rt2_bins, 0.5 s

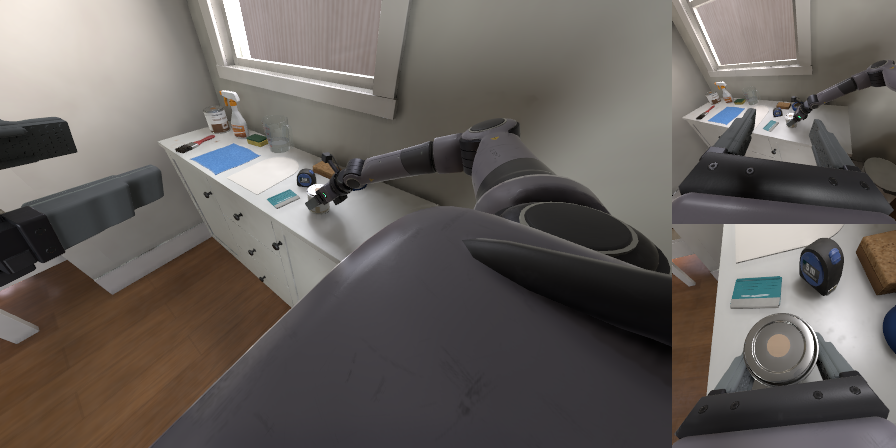R 546 -497 839, 70 1 -72, 1 -100 0, 75. L 365 -70 1205, 39 -90 -17, -89 -32 -32, 76. Camera 112 -64 1291, 47 -57 -68, -77 -64 0

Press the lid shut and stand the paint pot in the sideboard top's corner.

0 97 176 140 130 129 173 90 129 103 78 157 145 94 49
